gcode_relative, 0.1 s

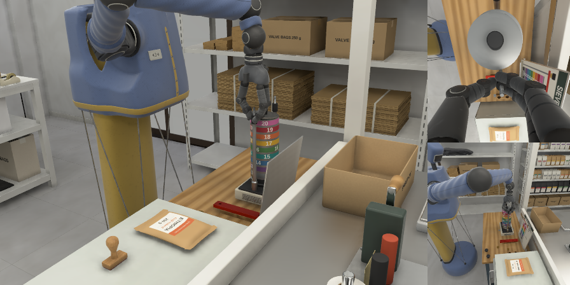R 713 -207 1098, -1 -1 -100, 99 -12 -1, 2, tips 0 -14 176, 15 2 174, -15 19 179. Base. Camera 1409 -1475 1556, -53 77 -36, 83 55 -4

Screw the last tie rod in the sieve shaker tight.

G91 G1 X0.5 Y0.0 Z0.2 A0.0 B0.0 C0.0 S6.9
M100 (thumb) 0.0 -1.9 0.4
M100 (index) 0.0 1.9 0.4
M100 (middle) 0.0 1.7 0.2
